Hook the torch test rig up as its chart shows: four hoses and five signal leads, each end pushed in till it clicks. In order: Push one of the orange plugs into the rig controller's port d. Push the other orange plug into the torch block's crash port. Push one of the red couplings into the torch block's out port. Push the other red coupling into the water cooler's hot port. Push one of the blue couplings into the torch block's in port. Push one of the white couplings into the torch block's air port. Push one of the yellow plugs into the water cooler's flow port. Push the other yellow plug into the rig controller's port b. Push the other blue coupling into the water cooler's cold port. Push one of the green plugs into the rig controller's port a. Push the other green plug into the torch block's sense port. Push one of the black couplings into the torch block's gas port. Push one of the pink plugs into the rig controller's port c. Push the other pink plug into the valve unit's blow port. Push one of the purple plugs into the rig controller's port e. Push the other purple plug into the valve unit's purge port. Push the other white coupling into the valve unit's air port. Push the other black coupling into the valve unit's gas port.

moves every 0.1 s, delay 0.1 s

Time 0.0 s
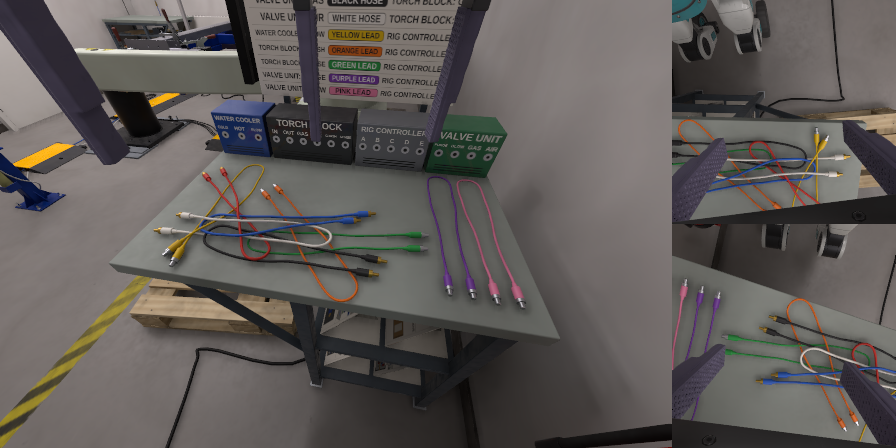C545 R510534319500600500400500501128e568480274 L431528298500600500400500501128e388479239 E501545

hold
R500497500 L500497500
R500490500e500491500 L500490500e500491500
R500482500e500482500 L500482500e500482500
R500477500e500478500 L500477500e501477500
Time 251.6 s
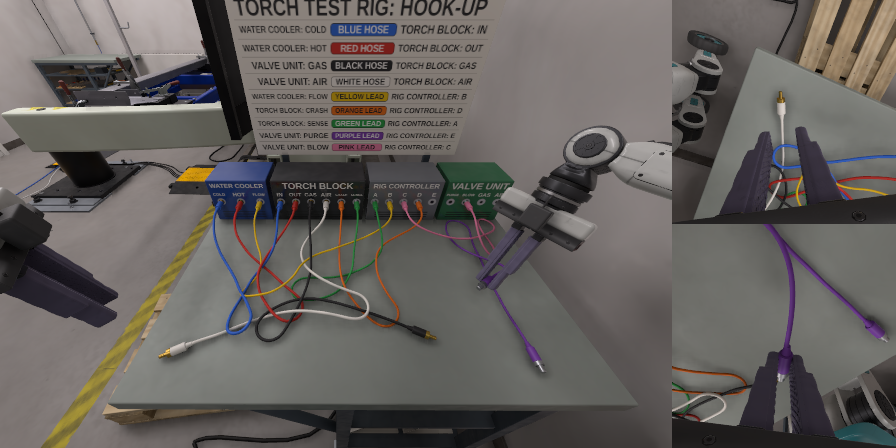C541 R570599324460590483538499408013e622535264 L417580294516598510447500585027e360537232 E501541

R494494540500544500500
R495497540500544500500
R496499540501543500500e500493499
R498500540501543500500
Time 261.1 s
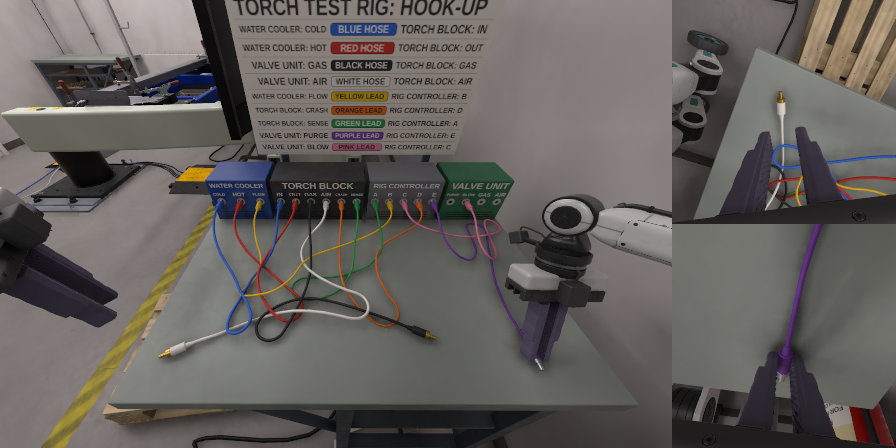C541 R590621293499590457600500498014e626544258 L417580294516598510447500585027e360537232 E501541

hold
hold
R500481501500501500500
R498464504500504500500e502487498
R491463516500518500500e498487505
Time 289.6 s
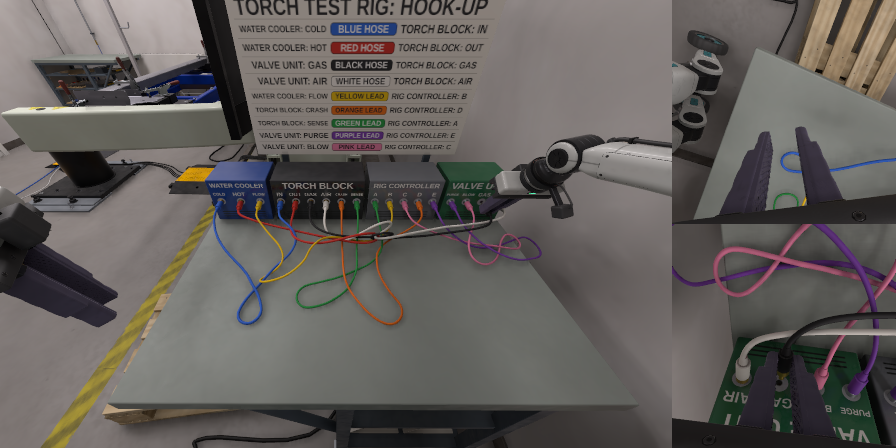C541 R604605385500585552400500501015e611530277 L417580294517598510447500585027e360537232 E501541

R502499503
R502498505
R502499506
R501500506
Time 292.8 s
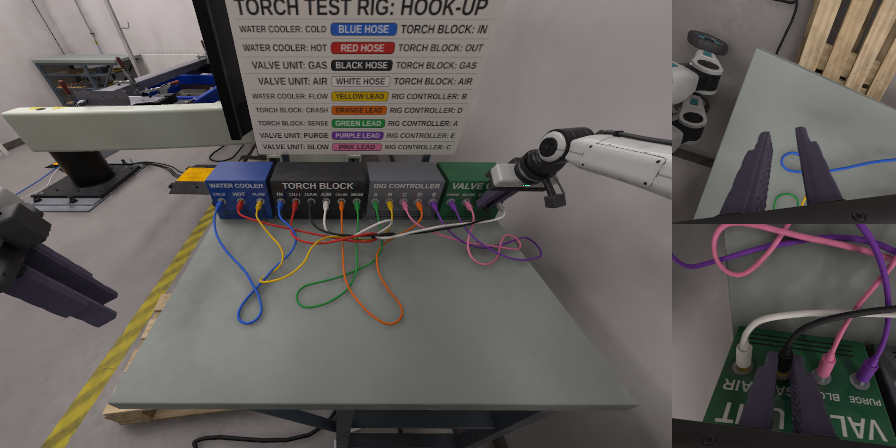C541 R605605390501587549400500502028e604534283 L417580294517598510447500585027e360537232 E501541

hold
R499497498
R500484490
R499471479500498500500
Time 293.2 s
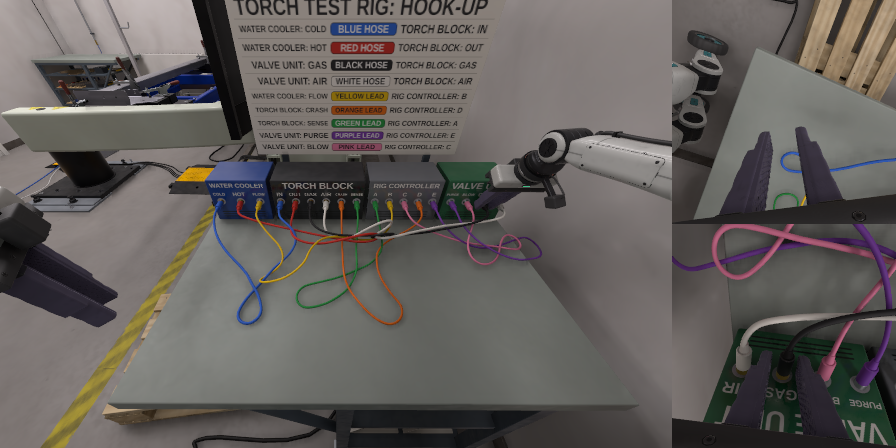C541 R605605390501587549400500502027e605533282 L417580294517598510447500585027e360537232 E501541

R495470462497491500500e529477469
R491477447494484500500e532482463
R488484437493479499500e533490458
R486488433492477498500e529496458
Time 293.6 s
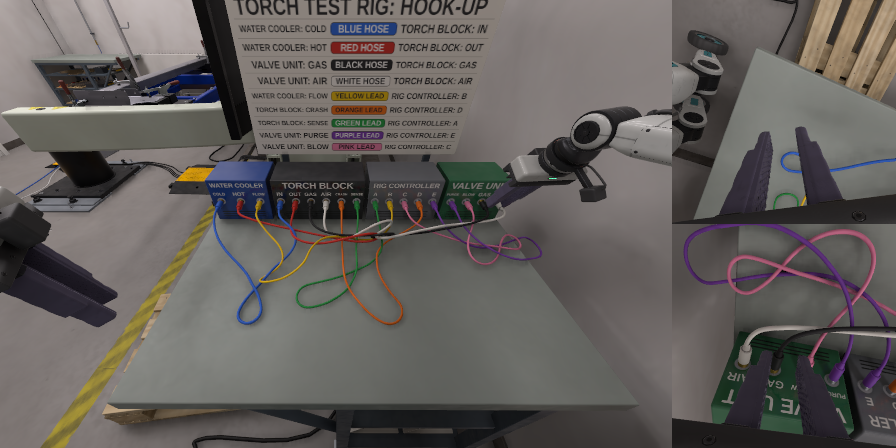C541 R603593374495589546401500490027e617525270 L417580294517598510447500585027e360537232 E501541

R485490432491476498500e524501461
R484490432491475498500e520503463
R485490432492475497500e517505464
R485490432492476496500e514507466
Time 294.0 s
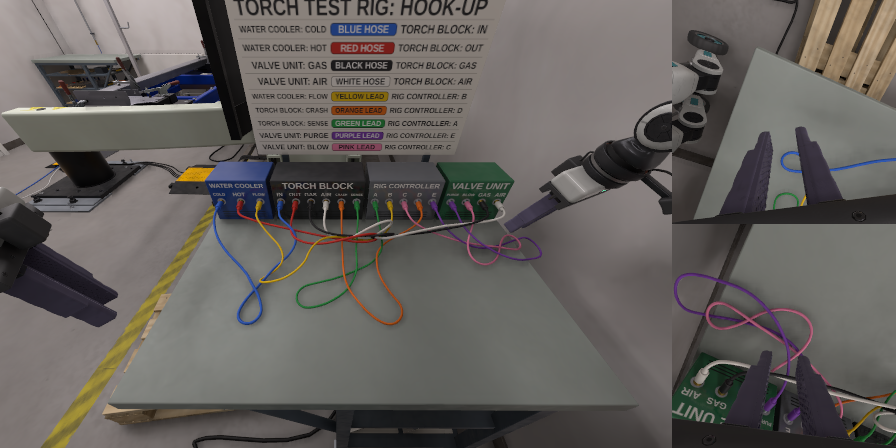C541 R596589346485593533410501456027e628524251 L417580294517598510447500585027e360537232 E501541

R485490432493477496500e512510467
R485490432493479496500e510512469
R485490432494482496500e508514470
R486491435495484497500
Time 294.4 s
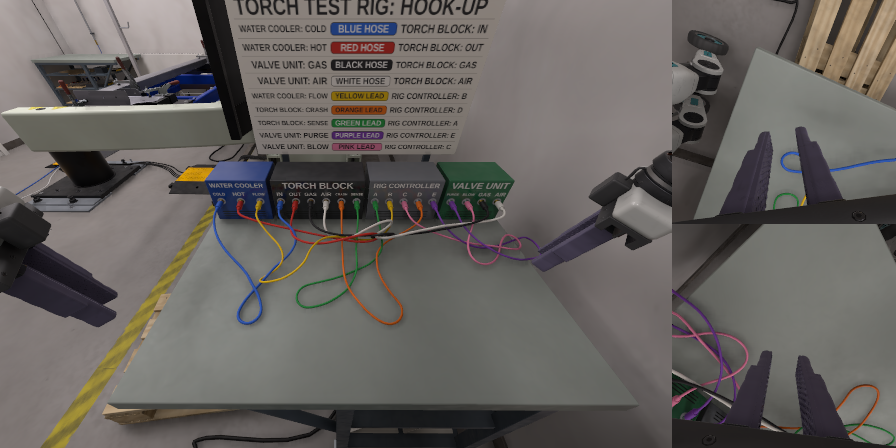C541 R590584317482597519429501429027e633529236 L417580294517598510447500585027e360537232 E501541

R488493446496488497500
R492495461497491498500
R495497479497495499500
hold
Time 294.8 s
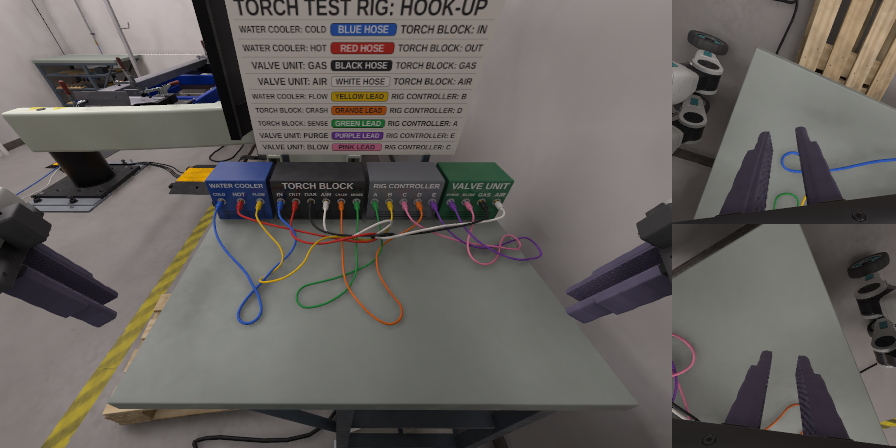C541 R585580294484598513443502418027e635536225 L417580294517598510447500585027e360537232 E501541

hold
hold
hold
hold
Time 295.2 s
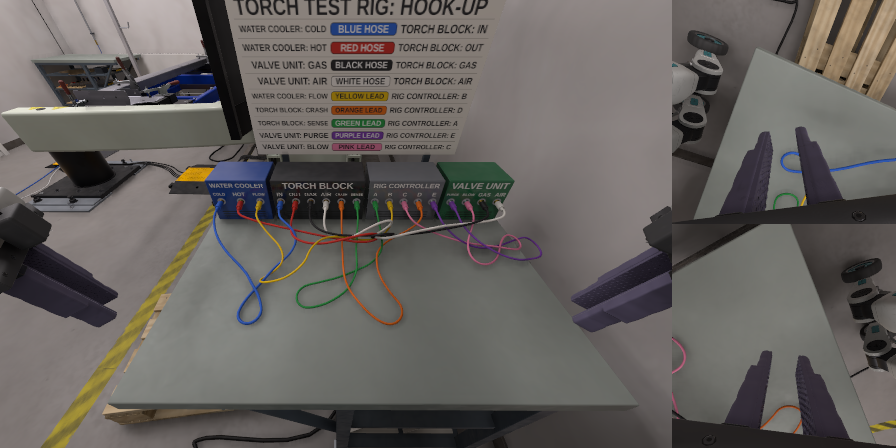C541 R584580292484598511445500417027e635535225 L417580294517598510447500585027e360537232 E501541

hold
hold
hold
hold
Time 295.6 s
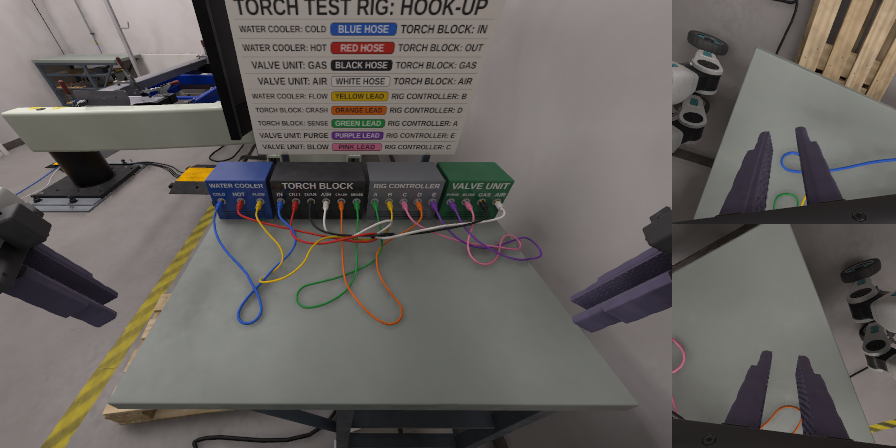C541 R584580292484598510445500417027e635535225 L417580294516598510447500585027e360537232 E501541

hold
hold
hold
hold
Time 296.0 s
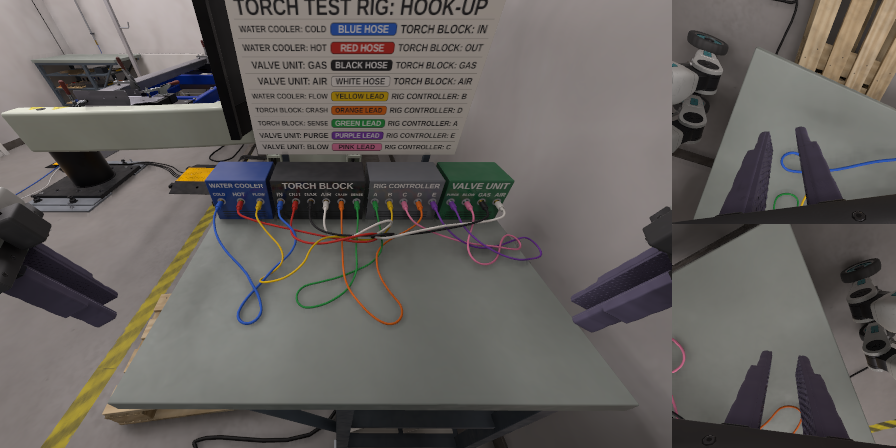C541 R584580292484598510445500417027e635535225 L417580294516598510447500585027e360537232 E501541

done
